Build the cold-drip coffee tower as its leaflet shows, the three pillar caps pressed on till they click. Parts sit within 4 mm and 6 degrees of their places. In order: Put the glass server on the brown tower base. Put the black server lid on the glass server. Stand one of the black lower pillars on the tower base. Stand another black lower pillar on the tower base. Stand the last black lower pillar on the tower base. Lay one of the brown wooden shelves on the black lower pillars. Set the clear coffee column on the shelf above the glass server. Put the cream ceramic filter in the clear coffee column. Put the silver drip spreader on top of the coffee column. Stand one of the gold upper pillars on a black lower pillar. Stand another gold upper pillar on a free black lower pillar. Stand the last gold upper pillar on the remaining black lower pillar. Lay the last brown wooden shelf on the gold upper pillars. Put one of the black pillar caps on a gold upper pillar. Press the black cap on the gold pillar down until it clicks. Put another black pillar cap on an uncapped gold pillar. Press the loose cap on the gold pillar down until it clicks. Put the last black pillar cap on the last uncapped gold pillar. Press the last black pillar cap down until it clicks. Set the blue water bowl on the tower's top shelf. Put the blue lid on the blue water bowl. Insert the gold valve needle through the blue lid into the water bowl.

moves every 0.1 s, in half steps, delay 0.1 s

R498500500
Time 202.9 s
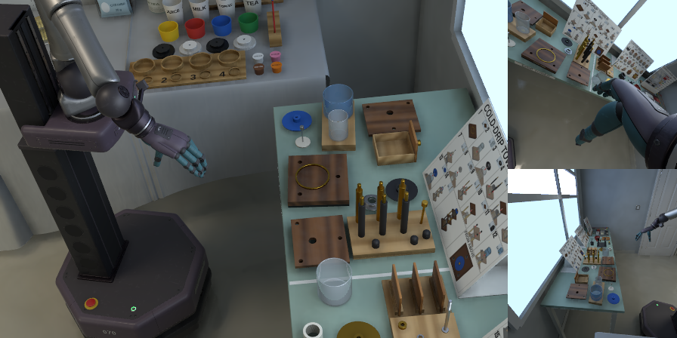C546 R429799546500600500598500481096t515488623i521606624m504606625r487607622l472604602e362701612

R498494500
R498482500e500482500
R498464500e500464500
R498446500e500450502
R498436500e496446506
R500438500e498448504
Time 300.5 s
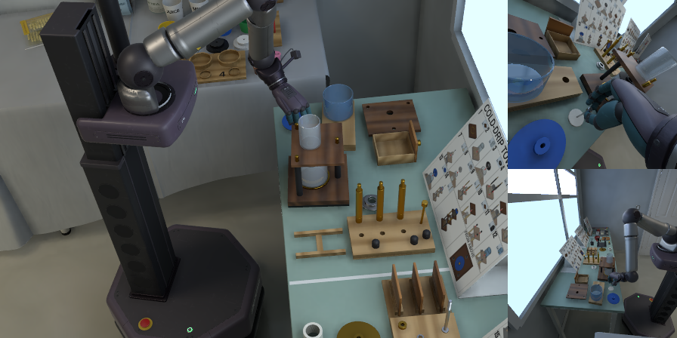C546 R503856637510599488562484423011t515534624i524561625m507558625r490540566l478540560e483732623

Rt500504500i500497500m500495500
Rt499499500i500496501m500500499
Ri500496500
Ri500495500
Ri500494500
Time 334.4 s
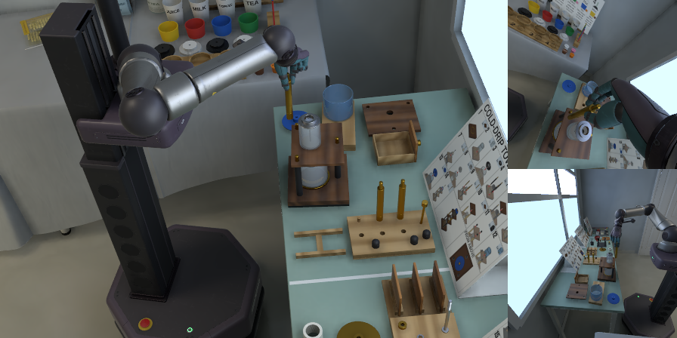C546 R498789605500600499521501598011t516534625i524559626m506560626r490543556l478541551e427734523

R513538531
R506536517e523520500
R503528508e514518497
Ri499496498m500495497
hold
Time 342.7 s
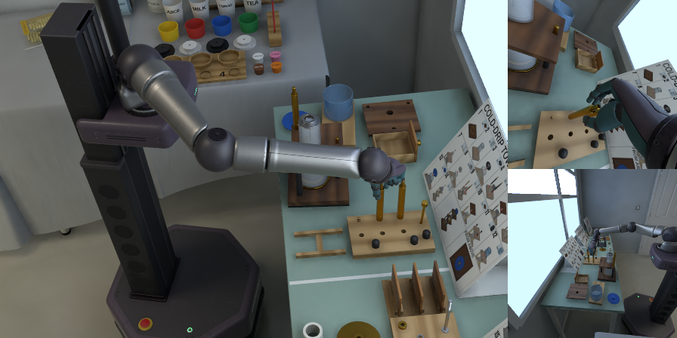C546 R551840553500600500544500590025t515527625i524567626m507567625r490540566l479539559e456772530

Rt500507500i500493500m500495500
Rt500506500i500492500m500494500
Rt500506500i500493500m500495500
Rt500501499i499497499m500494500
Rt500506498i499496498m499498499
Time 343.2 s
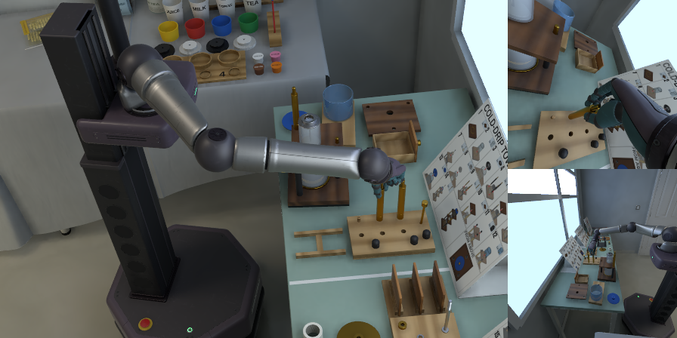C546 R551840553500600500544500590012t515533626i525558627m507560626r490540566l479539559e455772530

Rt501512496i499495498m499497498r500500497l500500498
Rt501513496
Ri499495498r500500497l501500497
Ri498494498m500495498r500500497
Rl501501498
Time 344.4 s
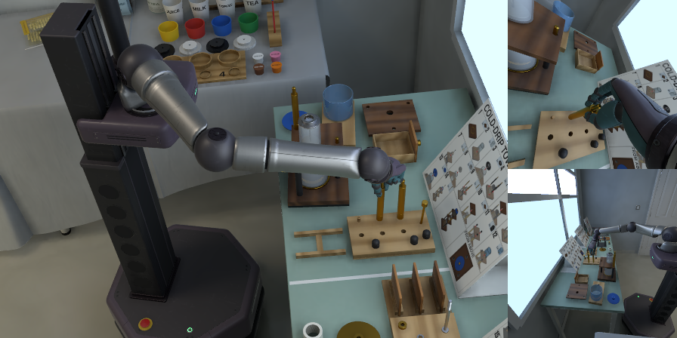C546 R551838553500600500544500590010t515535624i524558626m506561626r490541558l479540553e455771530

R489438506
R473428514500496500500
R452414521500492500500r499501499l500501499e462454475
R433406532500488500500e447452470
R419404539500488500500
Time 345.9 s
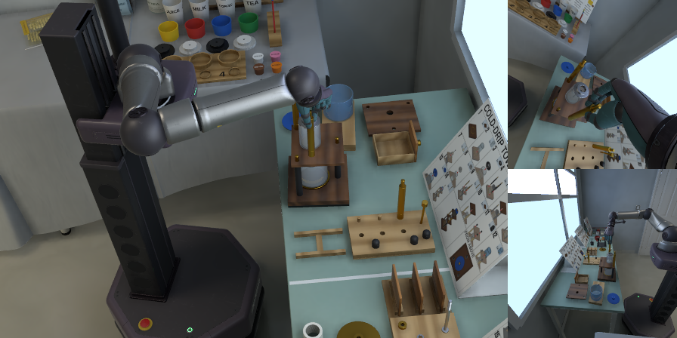C546 R505794576501600499522501598010t515535624i524558626m506561626r490542556l478542551e419743518

R464514517
R481520511
R491514505
hold
hold
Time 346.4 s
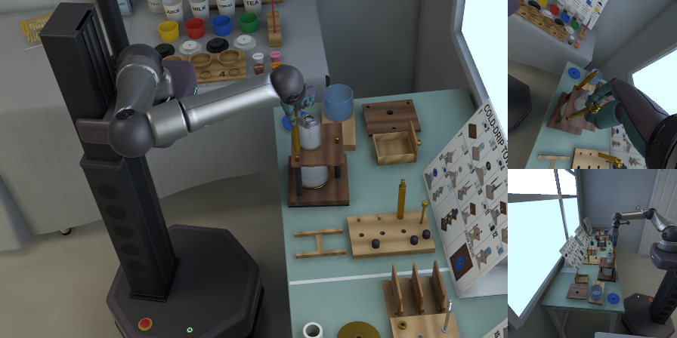C546 R499797579500600500519500598010t515534625i524558626m506560625r490543556l478542551e416744517

hold
hold
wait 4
R495506498
R492514496t500510497m500496498
R490520497
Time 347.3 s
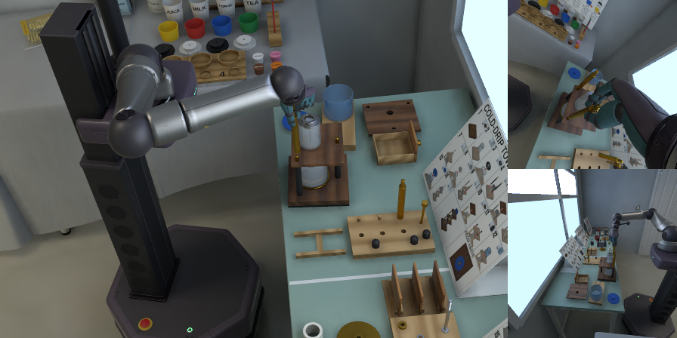C546 R498798578500600500519500598010t515534625i524558626m506560625r490543556l478542551e415745517

R494520500
R496518501
R498516501
R498510501
hold
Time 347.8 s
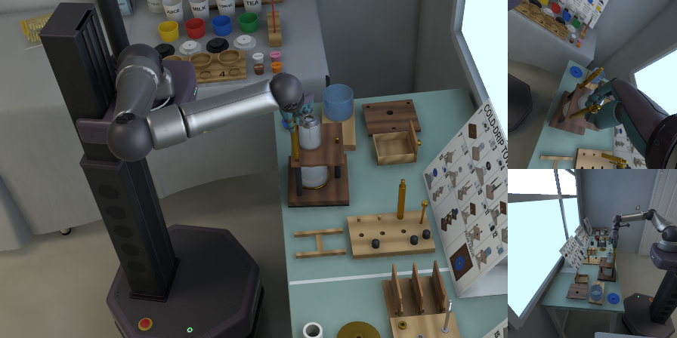C546 R498802578500600500519500598010t514534625i524558626m506561625r490543556l478542551e415746516

hold
hold
R501504502499500503500
R503510501498500505500
R503514503
R503512501t502508498i499496499m500496499
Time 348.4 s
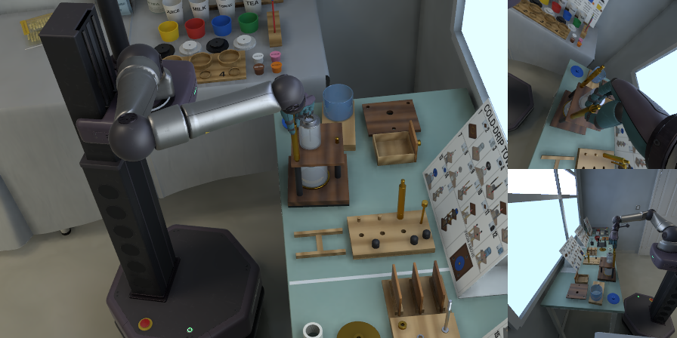C546 R498804578498600500519501598010t514534625i524558626m506560625r490543556l478542551e417746517

R501508502t501503500i500499500m500499500
Rt500499500i500501500m500501500
Rt500497500i500503500m500503500
Rt500495499i500505499m500505499
Rt500493499i500509499m500508500r500498504l501498503
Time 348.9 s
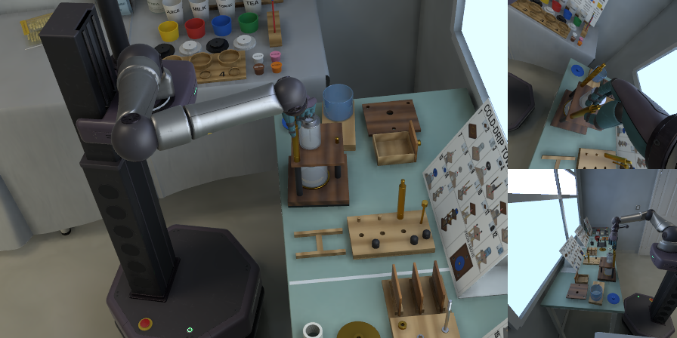C546 R499805578497600499519501598016t514531625i524561626m506564625r490543556l478542551e417747517

Rt500496499i500506499m500504500r500499504l500499503
Ri500503500m500500501r500498507l501498506
Rr500500504l500499503
Rt501501500m500498500r500500504
Rr500500502l500500502
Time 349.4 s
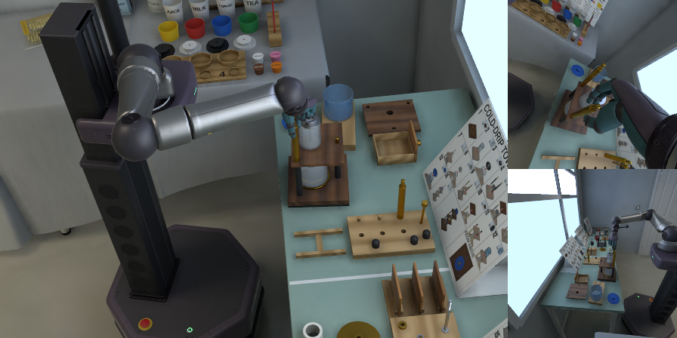C546 R499805578497600499519501598024t515528624i524566625m506566625r490541564l478540556e417747517

Rr500500502
Rr500500502
Rl501500502
Rr500499501
R498486501t500498500i500501500m500502500
R496464501e499490503
R502438499500502500500e498478505
R513420495500504500500e505470509
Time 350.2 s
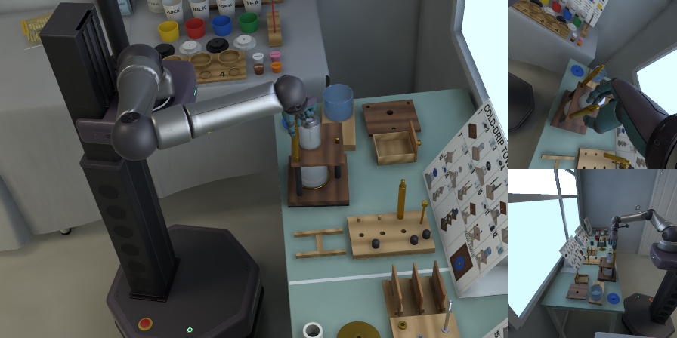C546 R499802578497600500519501598026t515526624i524567625m506568625r490540566l479540559e417745517

R532420489500506500500
R555434481500512500500
R577464473500516500500
R596498466500522500500
R607528462499524498500e570520511
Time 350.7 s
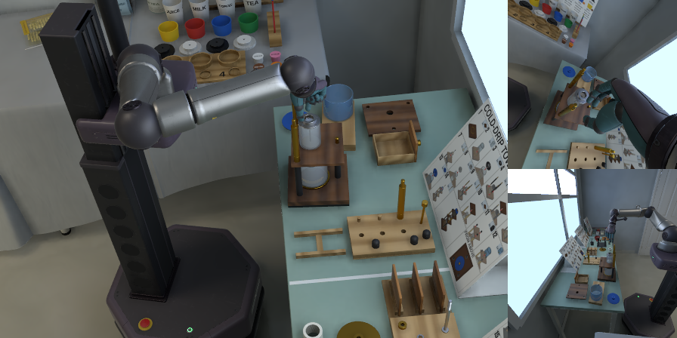C546 R509788574497600500526501596027t515526624i524567625m506568625r490540566l479540559e424740520

R609550461499526498500
R609562459499526498500
R607568460499526496500
R607572460499526496500e571544520
R606574463499526496500e574552523
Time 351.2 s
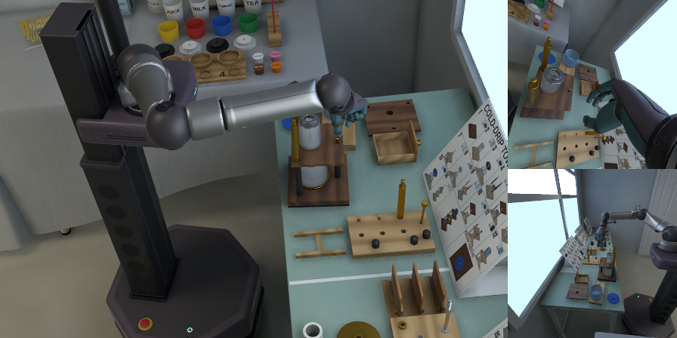C546 R533800565498600501544500590027t515526624i524567625m506568625r490540566l479540559e440747523

R606574463499526496500
R605574461499526496500
R601574462497524497500
R594574465497522499500
R574568474497518499500
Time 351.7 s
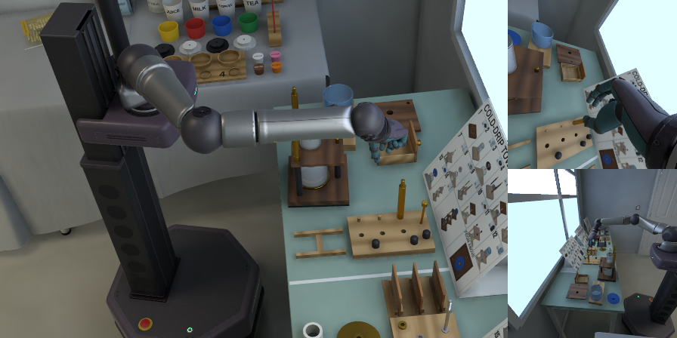C546 R556815557499600501560500580027t515526624i524567625m506568625r490540566l479540559e456758531

R547562483499512498500
R525544491
R509524497
R502510499
R498502501
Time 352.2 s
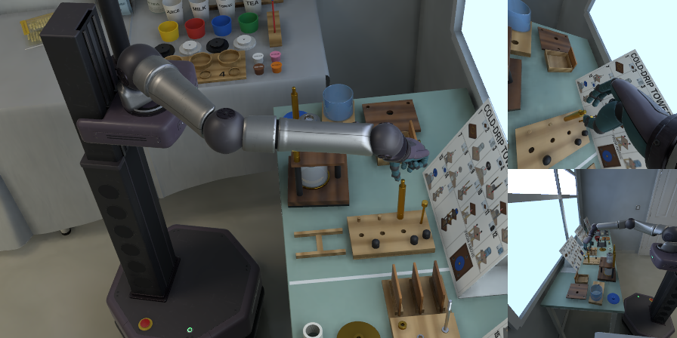C546 R565826554500600501565500576027t515526624i524567625m506568625r490540566l479540559e462763535

hold
hold
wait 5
R499518503
R501540502
R501558502e507538508
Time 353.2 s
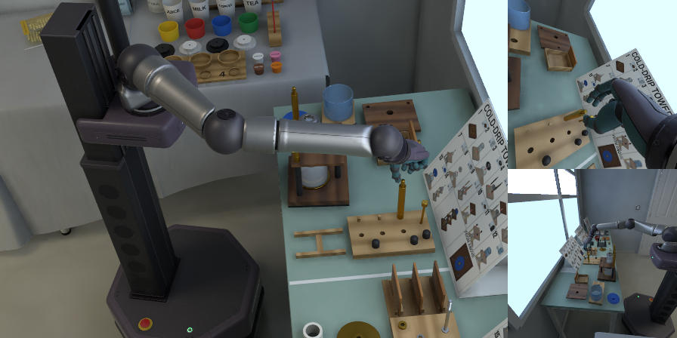C546 R565827554500600500565500576027t515526624i524567625m506568625r490540566l479540559e462763534

R499560503e506544506
R499552503
R496542501
R498524501
R498510501
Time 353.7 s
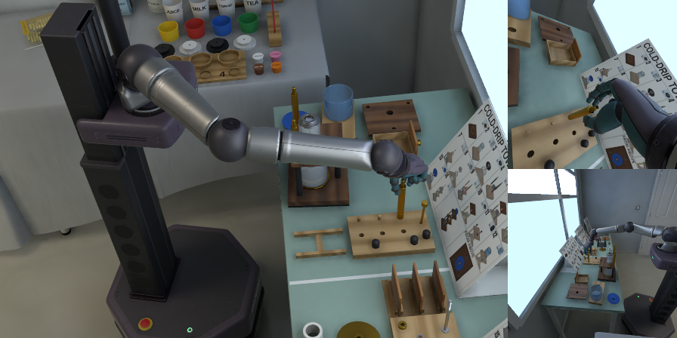C546 R565839554500600500565500576027t515526624i524567625m506568625r490540566l479540559e463771536

hold
Rt500504500i499495500m500495500
hold
Ri500495500m500495500
Rt500503501i500495500m500495500
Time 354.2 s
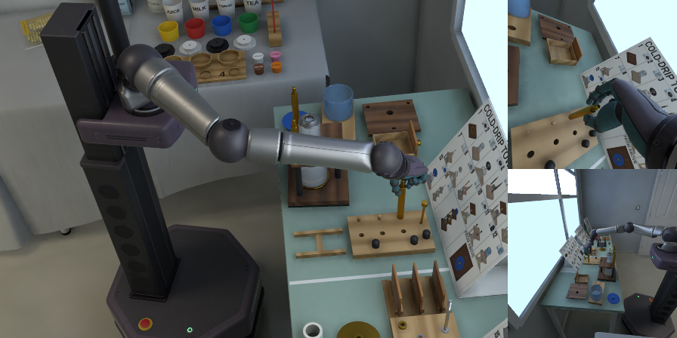C546 R565840554500600500565500576019t515530624i523563625m506563625r490540566l479540559e463772536

Rt500503501i500495500m500495500
Rt500504500i500494500m500495500
Ri500494500m500494500
Rt500504499i500498499m500498499
Rt500509497i499498498m500497498r500500499l500500499
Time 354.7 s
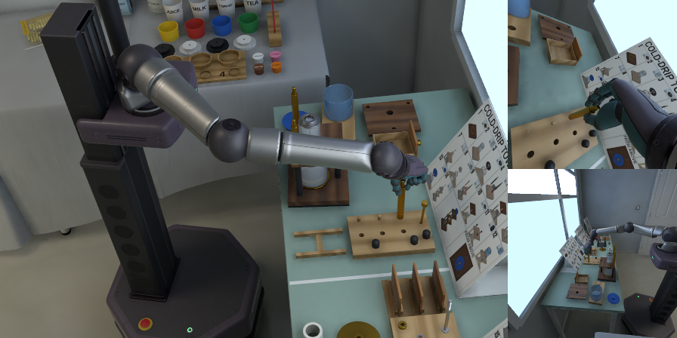C546 R565840554500600500565500576012t515530625i524557626m507558626r490540566l479540559e463772536

Rt501513496i499498498r500500497l500500497
Rt501511497i499496499m499496498
Rm499495498r500500497
Rt501509498i499494498r500500497l501501498
Rl501501498
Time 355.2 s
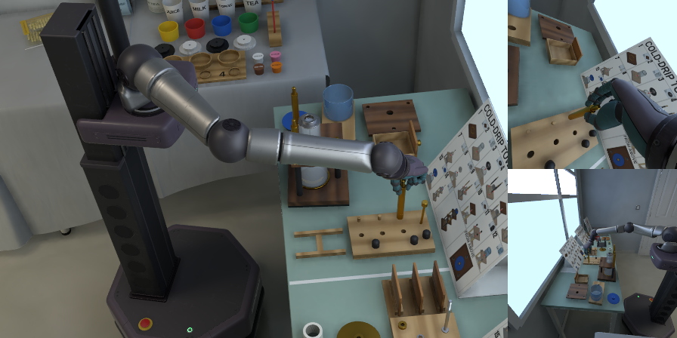C546 R565840554500600500565500576011t515533624i524558626m506559626r490540562l479540556e463772536

Ri499495498r500500497l501501498
Rl500500498
Rr500501497l500500498
R498490501
R498476501r500501498l500501498
